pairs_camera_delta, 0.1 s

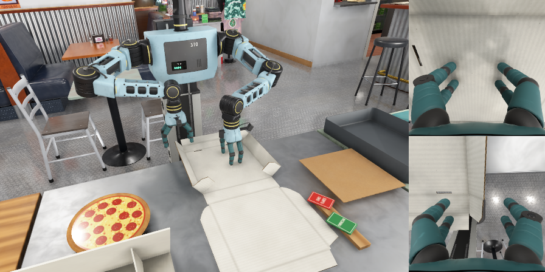R -111 17 1111, 6 88 46, -95 19 -23, 92, tips 18 -54 131, 19 54 132, -19 54 131, -19 -54 132. L 110 78 1072, 5 87 50, 29 46 -84, 70, tips 19 43 131, 19 -43 131, -19 -43 131, -19 43 131. Base. Camera 622, -5 -87 -50

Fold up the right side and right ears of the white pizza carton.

R: position x=+8 y=+13 z=+52 rotation rx=+1.3 ry=-0.2 rz=+0.3 grip=+1 thumb thumb_x=+0 thumb_y=+0 thumb_z=+0 index index_x=+0 index_y=+0 index_z=+0 middle middle_x=+0 middle_y=+1 middle_z=+1 ring ring_x=+0 ring_y=+0 ring_z=+0 | L: position x=+1 y=+9 z=+6 rotation rx=-0.2 ry=+0.1 rz=+0.0 grip=-15 thumb thumb_x=+0 thumb_y=-2 thumb_z=+1 index index_x=+0 index_y=+3 index_z=+1 middle middle_x=+0 middle_y=+1 middle_z=+0 ring ring_x=+0 ring_y=-2 ring_z=+0 | base forward=+0 left=+0 turn_left=+0.0
